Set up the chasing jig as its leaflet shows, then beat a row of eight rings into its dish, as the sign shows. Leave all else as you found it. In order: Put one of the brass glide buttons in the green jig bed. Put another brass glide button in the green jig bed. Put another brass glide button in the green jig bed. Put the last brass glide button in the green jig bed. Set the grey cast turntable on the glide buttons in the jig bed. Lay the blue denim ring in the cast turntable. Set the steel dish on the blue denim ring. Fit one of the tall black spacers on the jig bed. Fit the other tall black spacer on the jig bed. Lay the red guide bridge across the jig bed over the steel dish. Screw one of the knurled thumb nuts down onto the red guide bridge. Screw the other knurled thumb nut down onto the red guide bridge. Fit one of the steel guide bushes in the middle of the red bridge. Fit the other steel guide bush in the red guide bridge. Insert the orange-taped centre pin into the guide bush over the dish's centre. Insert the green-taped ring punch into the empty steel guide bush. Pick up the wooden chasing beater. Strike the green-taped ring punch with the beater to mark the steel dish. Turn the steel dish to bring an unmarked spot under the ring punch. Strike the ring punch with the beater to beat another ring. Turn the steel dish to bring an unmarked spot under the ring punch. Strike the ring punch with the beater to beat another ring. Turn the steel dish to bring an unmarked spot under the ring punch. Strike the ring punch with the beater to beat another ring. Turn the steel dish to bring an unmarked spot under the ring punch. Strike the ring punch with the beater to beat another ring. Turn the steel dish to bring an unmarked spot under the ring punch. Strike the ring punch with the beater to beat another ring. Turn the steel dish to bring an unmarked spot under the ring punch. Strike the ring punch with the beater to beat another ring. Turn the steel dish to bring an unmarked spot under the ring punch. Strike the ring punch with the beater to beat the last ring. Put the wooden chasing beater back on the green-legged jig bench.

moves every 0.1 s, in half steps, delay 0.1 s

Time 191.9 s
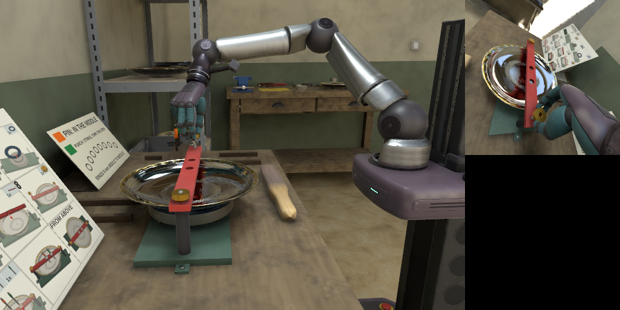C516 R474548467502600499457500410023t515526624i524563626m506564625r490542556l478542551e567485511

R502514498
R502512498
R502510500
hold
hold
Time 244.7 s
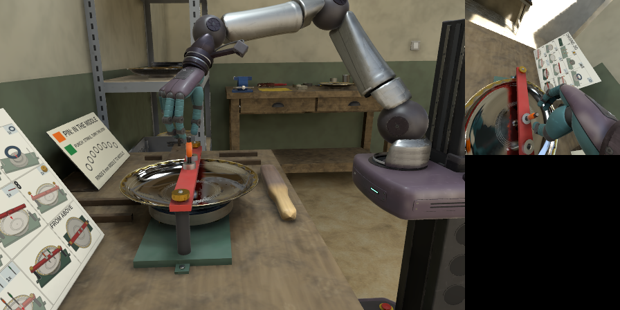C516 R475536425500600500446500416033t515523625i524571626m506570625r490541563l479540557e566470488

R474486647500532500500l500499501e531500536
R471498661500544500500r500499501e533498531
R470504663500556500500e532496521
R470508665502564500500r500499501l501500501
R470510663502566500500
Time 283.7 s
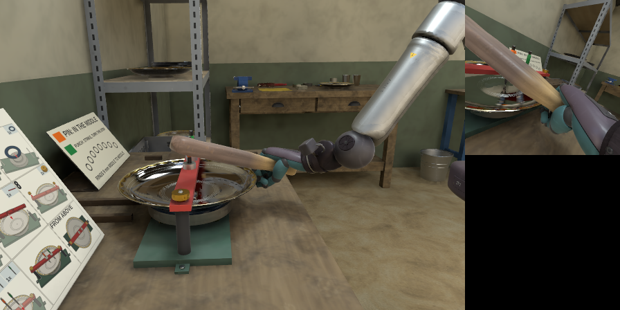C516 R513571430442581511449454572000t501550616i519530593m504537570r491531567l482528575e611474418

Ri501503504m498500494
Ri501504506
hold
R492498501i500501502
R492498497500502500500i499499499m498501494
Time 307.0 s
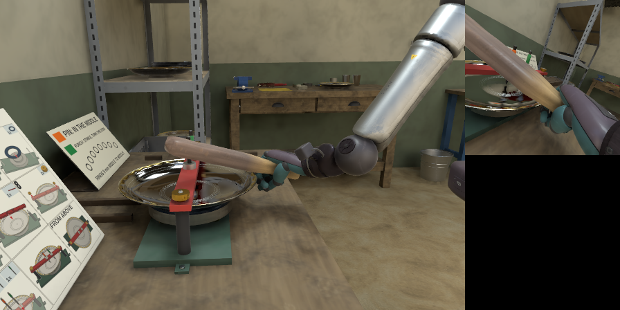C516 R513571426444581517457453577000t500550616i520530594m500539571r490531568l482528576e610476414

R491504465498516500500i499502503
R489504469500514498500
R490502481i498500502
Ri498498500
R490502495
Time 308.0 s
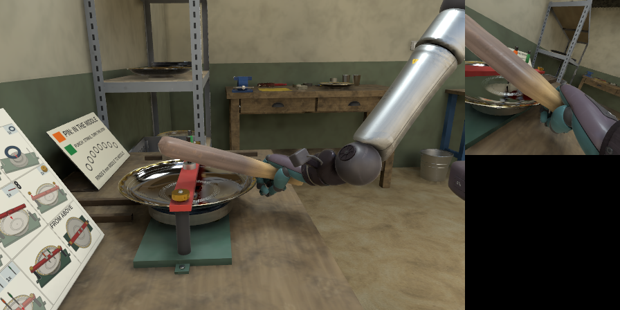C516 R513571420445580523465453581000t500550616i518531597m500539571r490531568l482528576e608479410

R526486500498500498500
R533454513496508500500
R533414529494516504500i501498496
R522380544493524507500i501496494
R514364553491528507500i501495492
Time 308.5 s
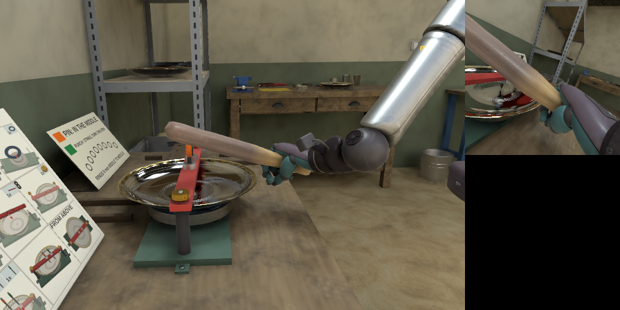C516 R518563422446580525470454583000t500550616i519533597m500539571r490531568l482528576e612474412

R509354557491530509500i502494492
R509352557491530509500
R507352558493530509500i501494496
R507354558493530509500
R507366554493526509500e528480528
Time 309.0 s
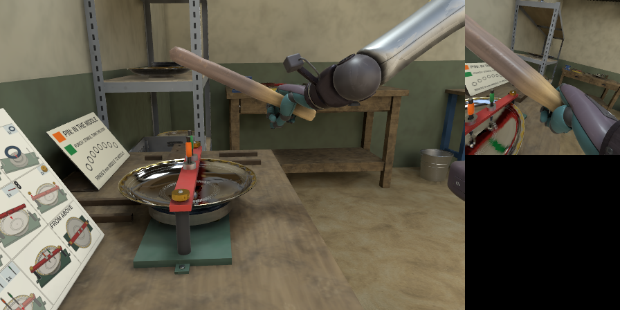C516 R519532435448579532491458590000t500550616i521530593m500539571r490531568l482528576e624464420

R508380546493524509500e520486524
R507408536495518506500
R506446526496514500500
R511546515498508474500
R516652505497504444500
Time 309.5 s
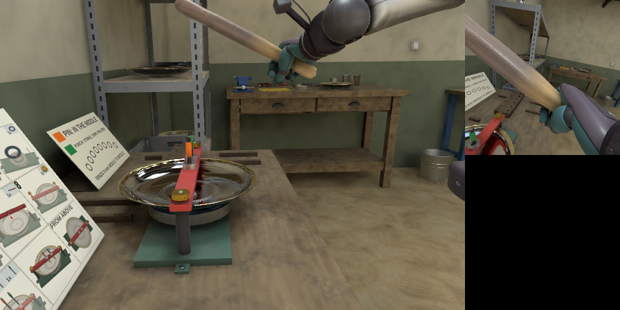C516 R521513443451579536506462592000t500550616i521530594m500539571r490531568l482528576e629461424

R524750498495500412500
R530798495493500396500e352608484
R526704498
R510500499498500500500
R498332496503498556500t502516493i498502503
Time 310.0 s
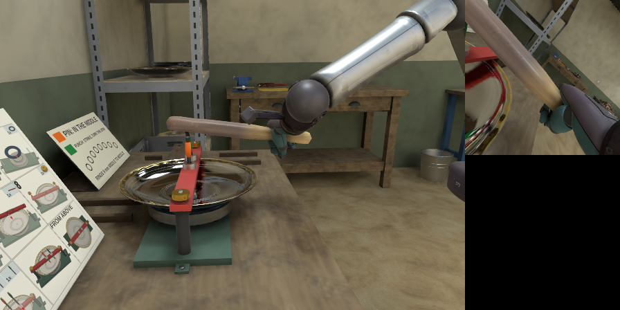C516 R526558443498594534489466593000t502550617i521530594m501538573r491531571l482529578e608476421

R495330488503492560500i498504504
R492410481501486540500i499504504
R495518462504476520500i499500500
R493574444505468514500i499495496e497504484
R496602428505458516500t503515494i499494494e486512475
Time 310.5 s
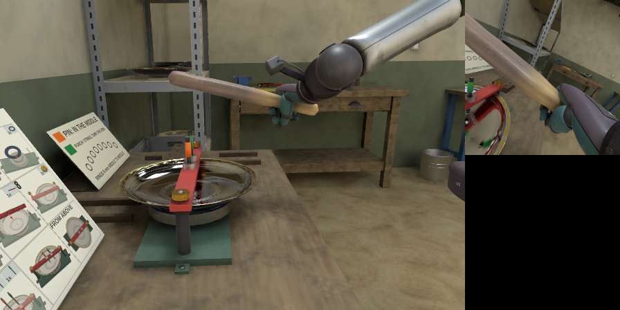C516 R523540438467588534490461592000t500550616i519536599m500539571r490531568l482528576e621466421

R497614422505454518500e479520466
R495620422505452518500i500497497e468532457
R488618431503456516500i501495496
R474594456501470512500i502494495
R460566481
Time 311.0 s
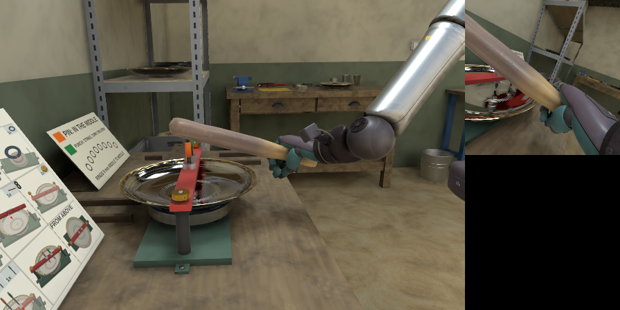C516 R520565421448582524466454582000t500550616i520532596m500539571r490531568l482528576e616471414

R456534498i500494495
R460512503i498495496
R474502498498502502500
R487500491498506502500
R489504483498510500500i499503502
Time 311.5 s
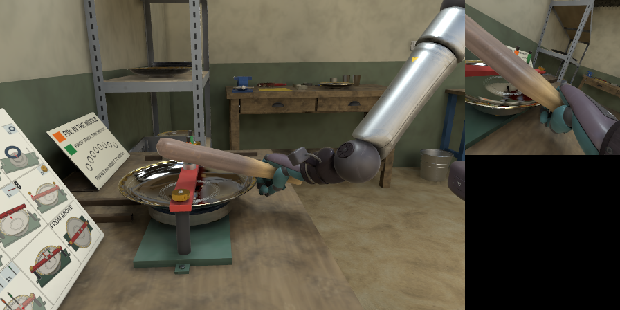C516 R513571420446581523465453581000t500550616i520529594m500539571r490531568l482528576e608479410

R490504477498514500500i499505503
R488504477500514498500i500506504
R486504479500510498500i500505504
R487502487i500502503
R487502493498502498500i500499502
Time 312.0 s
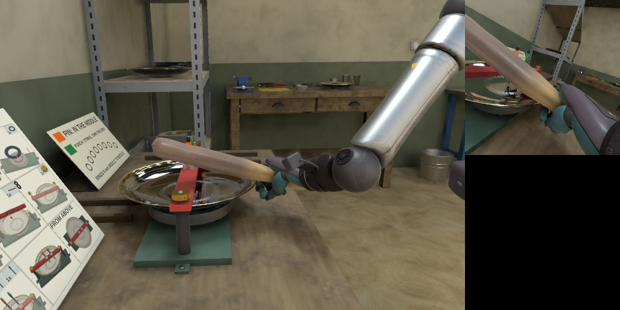C516 R513572416447580528473453584000t500550616i520534596m500539571r490531568l482528576e606483407

Ri500496498
Ri500495496
Ri499494495
Ri498494495
R492504499498500496500i497495496
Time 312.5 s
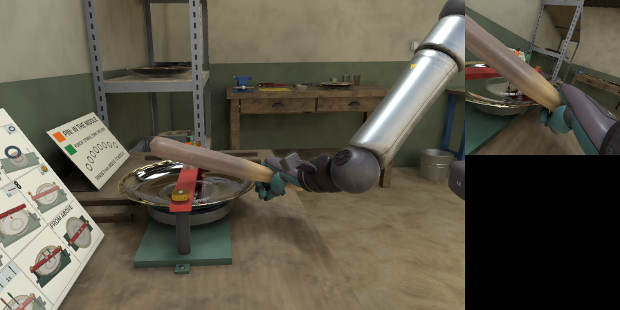C516 R512571415447580528474453584000t500550616i520530595m500539571r490531568l482528576e606483406

R489502493498504496500i497497497
R489502489498506496500
hold
hold
hold
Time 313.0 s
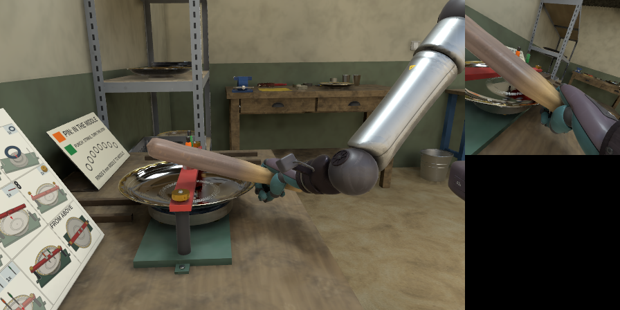C516 R512571413449581530476453585000t500550616i518529594m500539571r490531568l482528576e605484405

hold
R510496499
R528484498498500498500
R535452513496506500500
R533412535494512504500
R523378556495516508500e548438546
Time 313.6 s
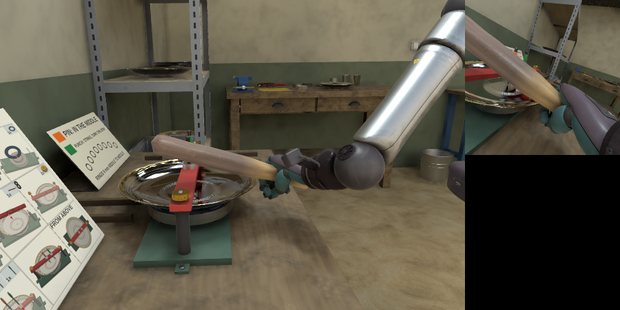C516 R515568414450581530477454586000t500550616i518530595m500539571r490531568l482528576e607482406

R516364569493518509500
R512358571493520509500
R510354575493520511500
R510354573493520511500
R510356573493520511500
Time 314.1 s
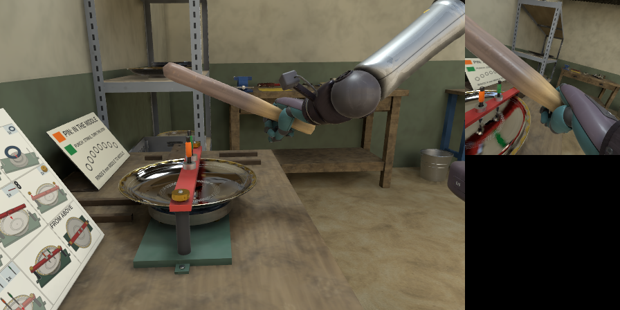C516 R518539429449579533492457590000t500550616i518530595m500539571r490531568l482528576e619469416

R510366567493520509500
R509380561495518508500
R506406548495514506500
R507446536496510500500
R512546519496504474500e477510508
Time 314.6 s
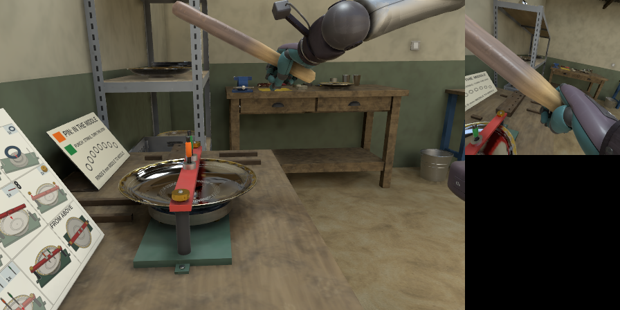C516 R519513442450579536505461592000t500550616i518530595m500539571r490531568l482528576e628462423

R519652508497502444500e436534499
R526748500497500414500e389568489
R532798497495500396500e354606484
R528704498496500428500
R510502499498500500500
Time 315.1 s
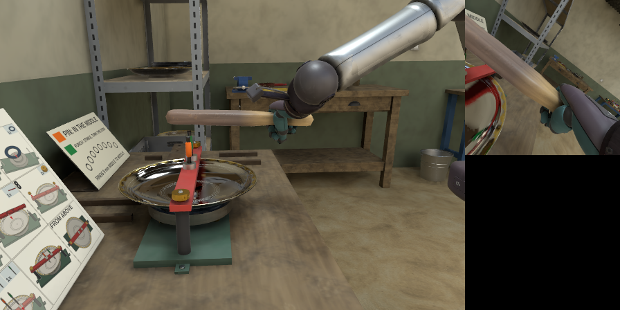C516 R525554443495593535488464593000t500550617i518530595m500539572r490531569l482528576e612472422

R500332496501496556500i502502501
R496330496503490560500
R496408494502482542500i502502500
R495516488502468520500i501498497
R492568481503454514500i501495495e517490507
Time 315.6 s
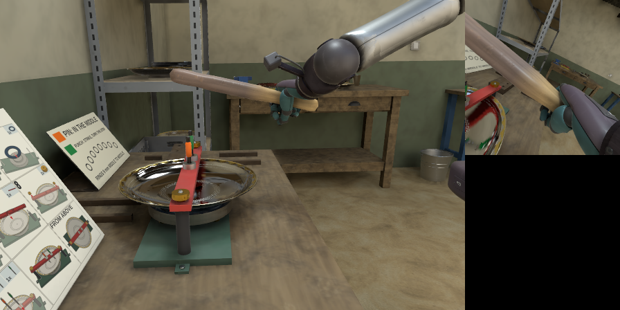C516 R524536442468588534492461592000t500550616i520535597m500539571r490531568l482528576e621466422

R496594474503444516500i500494496
R497606470504436518500
R495616470502434518500i498498500
R491620469501436514500i498497499
R478604474499452510500i498496498
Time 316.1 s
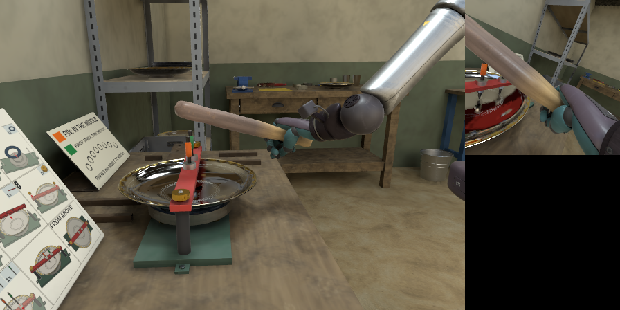C516 R521558436447583520459455579000t500550616i520533597m500539571r490531568l482528576e622465421

R464580479499470506500i498495496
R457544486i498494493
R459518489i499494492m499500494
R475502490498504502500
R491502485498508502500
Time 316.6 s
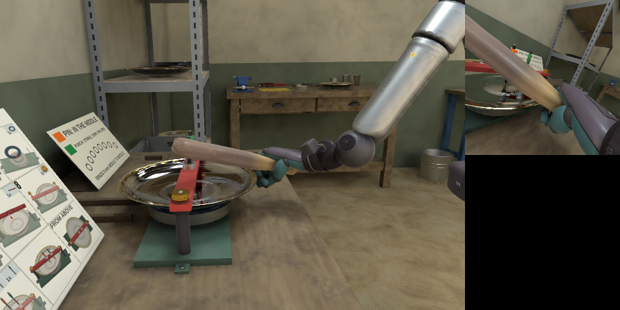C516 R513571431443581511447453571000t500550616i518530594m500539571r490531568l482528576e612473418

R496504476498512502500i501503504
R497504468498514500500i502505506
R497504466498514500500i501505507
R493502468498512498500
R492502479i499499500
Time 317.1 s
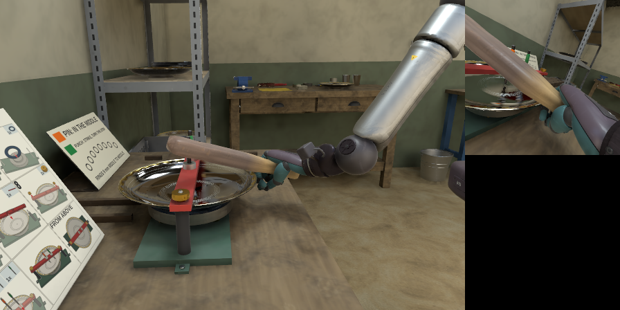C516 R513572427442580516456453576000t500550616i521534599m500539571r490531568l482528576e610475415

Ri498495496
hold
hold
hold
R493504491500502498500
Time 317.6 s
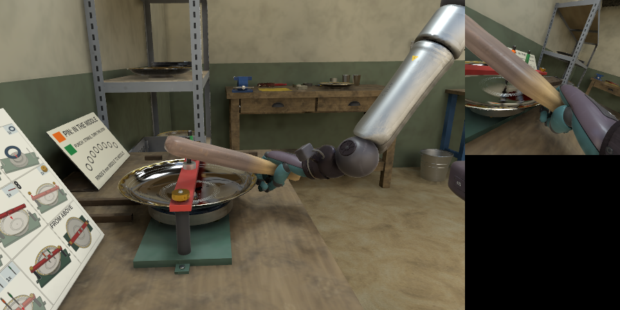C516 R513571426443580517458453577000t500550616i519532597m500539571r490531568l482528576e609476414

R493504487
R493504487500502498500
hold
R492502495498500496500
hold
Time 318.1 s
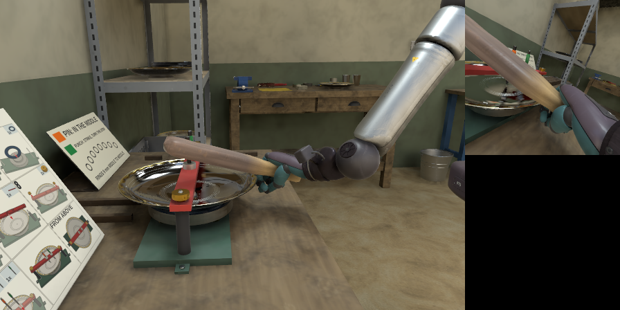C516 R513572424443580519459453578000t500550616i519532597m500539571r490531568l482528576e609477413

hold
hold
hold
R510496497
R526486500500500498500
R535454509498508500500
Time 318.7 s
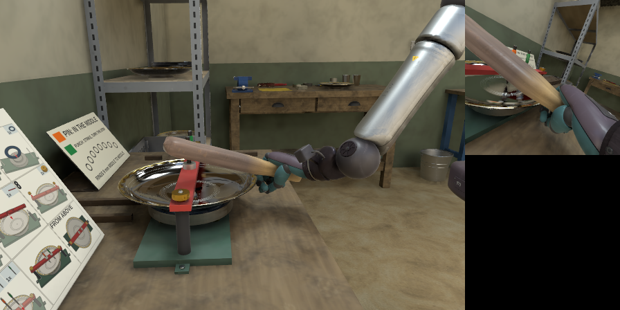C516 R514572424444581518458454578000t500550616i519532598m500539571r490531568l482528576e609477413

R534416523496518504500
R525380534493528507500
R515364541491532509500
R510354545491534509500
R508352546491534509500e545466534
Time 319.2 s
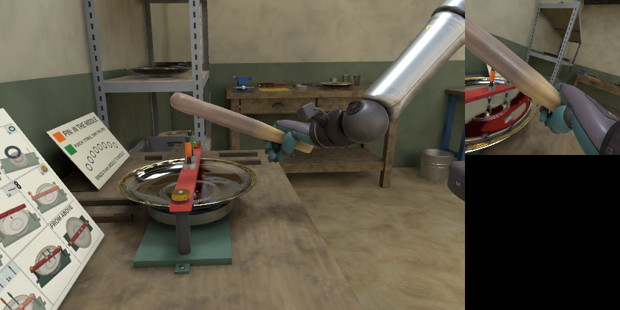C516 R519551430444579524473455585000t500550616i519532598m500539571r490531568l482528576e619468417

R508350546491536509500e539472531
R508354544491534509500e530480526
R508366542493532509500
R507382536493528507500
R504406528495522506500
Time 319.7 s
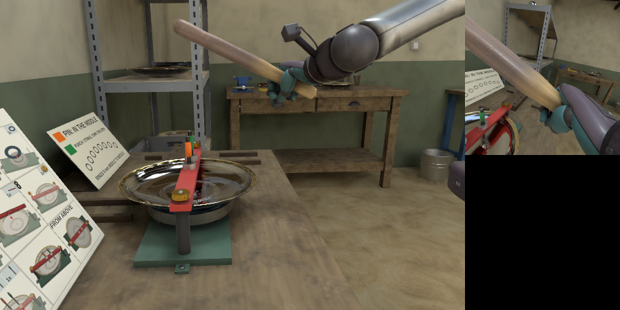C516 R520521439447578534498459591000t500550616i519533598m500539571r490531568l482528576e628462423

R506446522496516500500
R511546513498508474500
R517654507497504442500
R522748500497502412500e384570484
R526798498495500396500e350608485
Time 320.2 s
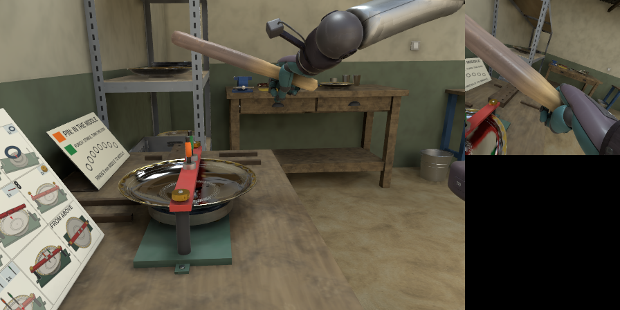C516 R523528443467587536499461592000t500550616i519533598m500539571r490531568l482528576e625463423

R524704500
R508502501498500500500
R498332498501498556500i500498497
R493328493503492560500i501497494
R493412485501484540500i501496493
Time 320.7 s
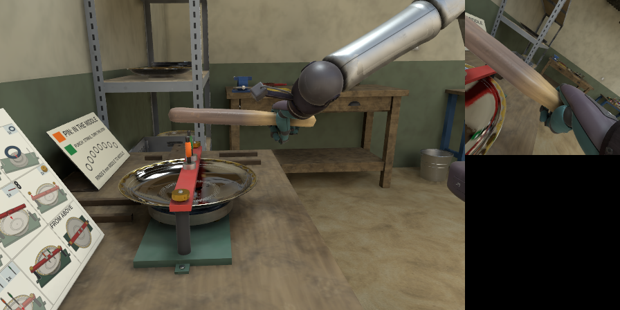C516 R525542442480591535493463593000t500550616i519533597m500539571r490531568l482528576e614471421

R495520468502472520500i501495492
R494576452503464514500i500494494e501500490
R497604440503454516500t504516494i499494497e493508483
R498618434505448518500e482516473
R497622436504448518500e471528464
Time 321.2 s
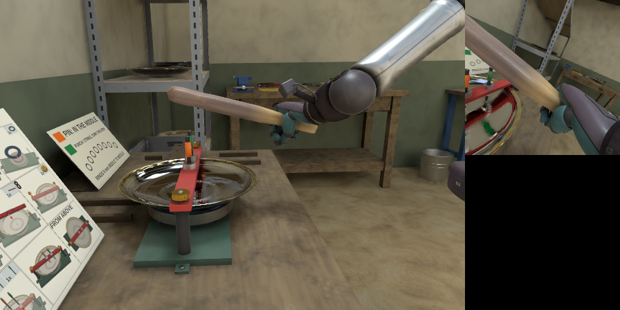C516 R522549433458586530478458588000t501550617i520531594m500539571r490531568l482528576e621466420

R489618443503452516500e459538461
R475592462501468510500
R460564481
R455530496
R462510501
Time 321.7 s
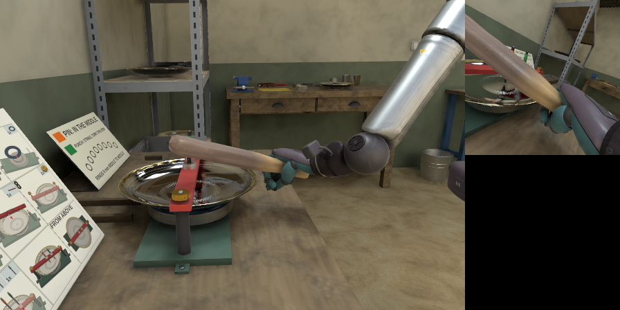C516 R516570423446582520459454578000t501550617i520531595m500539571r490531568l482528576e612474413

R476502496498502502500
R489502489498508502500
R490504477498512502500i499502502
R492504471498514502500i499504503
R489504469498514500500i499505504
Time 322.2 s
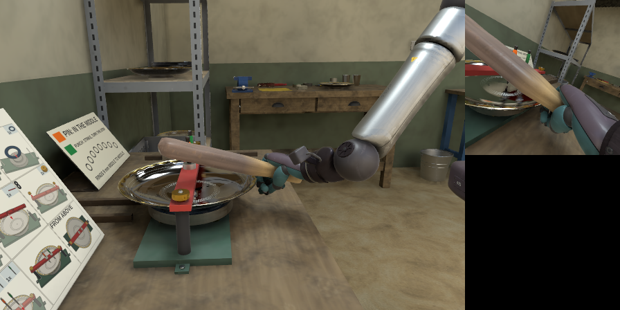C516 R513571421445581522464453581000t501550617i520531595m500539571r490531568l482528576e608478411

R488502475498512498500
R487502485i499501502
R487502491i499498501
hold
hold
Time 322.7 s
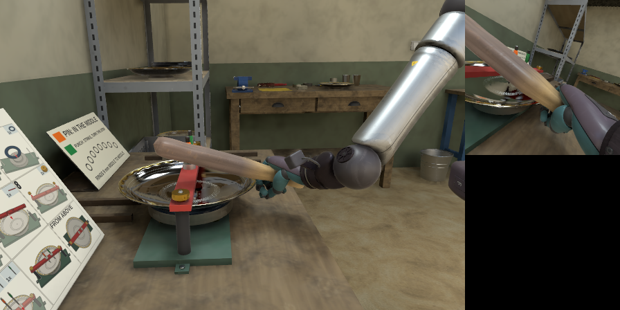C516 R513572417446580526470453583000t501550617i519532597m500539571r490531568l482528576e607481408

hold
R508496497
R524486498500500498500
R531452511498506500500
R533414529494514502500i501497495
R524378548493520507500i501495492
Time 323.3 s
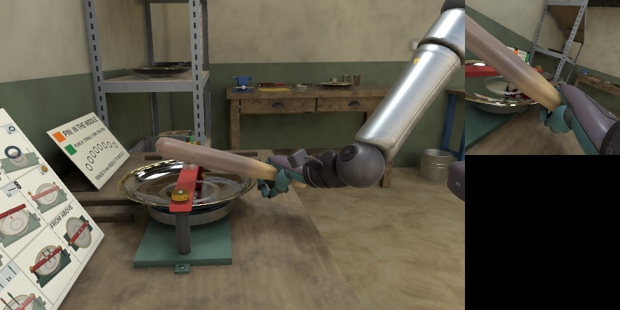C516 R515570417447581526470453583000t501550617i519534599m500539571r490531568l482528576e609479408

R517364559491524509500i501493491
R511356563493526509500i502494492
R511354563493526509500i501494494e550456546
R509352563493526509500i499494496
R509356563491524509500
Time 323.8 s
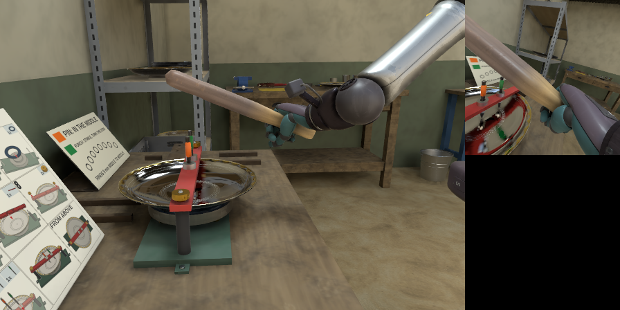C516 R519542429448580531487457589000t501550617i521531593m500539571r490531568l482528576e621467417

R509366559493522511500
R509380553493520509500
R508406542495516506500
R507446530496512500500
R511546517498506474500
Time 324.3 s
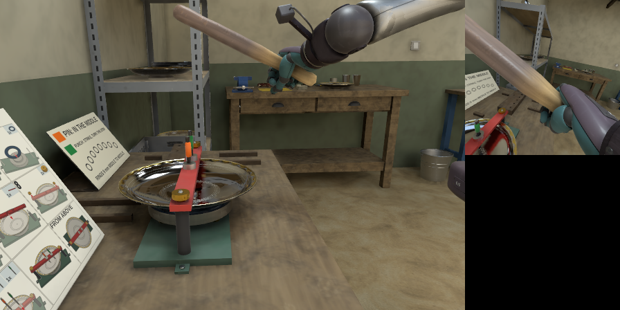C516 R520515441449579535503461592000t501550617i520530594m500539571r490531568l482528576e629462424

R517652507497502444500
R524748500497502414500e387568487
R530798497495502396500e350606487
R524704500496500428500
R508502501498500500500
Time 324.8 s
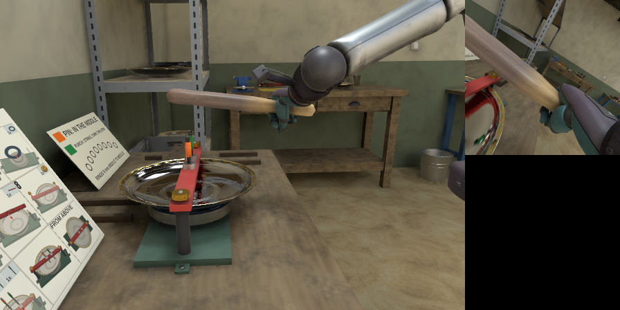C516 R525548442489593535490464593000t501550617i520530594m500539571r490531568l482528576e613471422

R498332496501498556500i499502502
R494314499503498558500t501517493i499503503
R494376502t503516494i499503503
Ri499499499
R498490502500500504500t504516493i499495495
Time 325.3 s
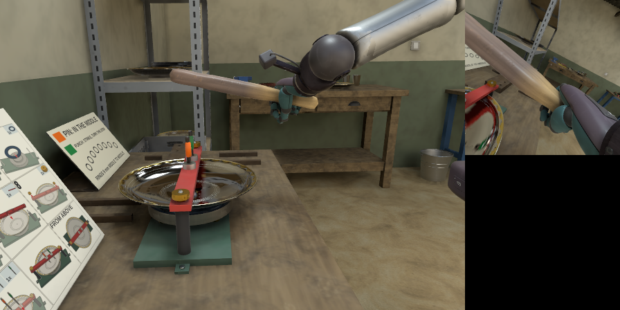C516 R524534442472590535496463593000t501550617i519535599m500540571r490531568l482528576e621466422

Ri500494493
hold
R502494502498500504500
R502496502
hold
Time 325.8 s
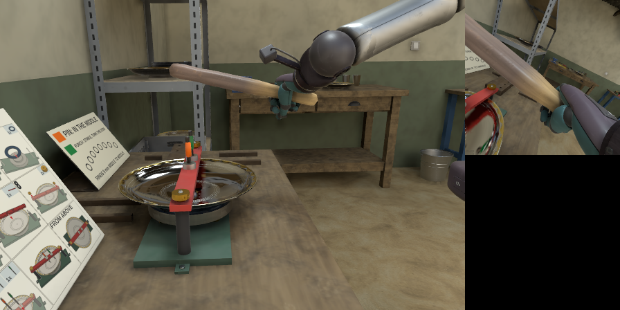C516 R524533442472589535497462593000t502550617i520533595m500539571r490531568l482528576e621466422

hold
R501512488501494506500
R500532474503488508500
R498560452505478510500e491508487
R497582436505470512500
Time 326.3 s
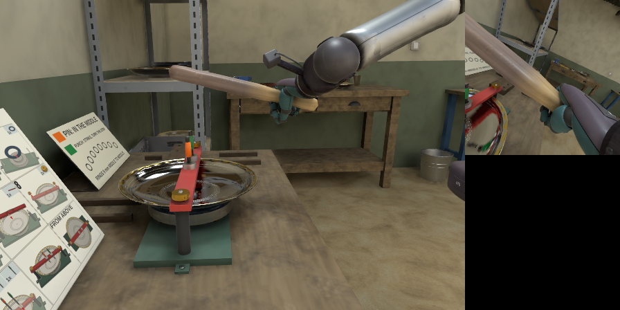C516 R523536440468588535494461592000t502550617i520533595m500539571r490531568l482528576e621466421

R495604422505464516500
R495616412505460518500
R493622412505460518500
R485616423505464516500
R472592452503476510500
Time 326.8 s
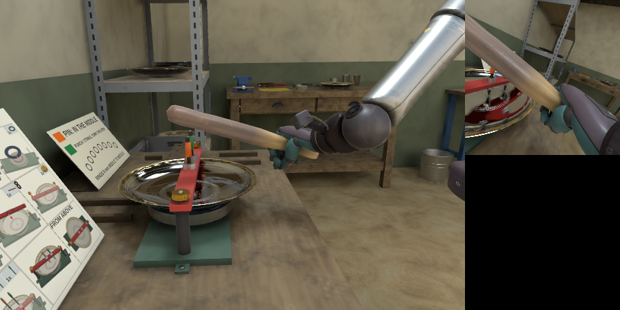C516 R521560422451582528474455585000t502550617i520533595m500539571r490531568l482528576e616471414

R460564479
R456532500498496504500
R462512507
R476502502498502502500
R488502495498506502500
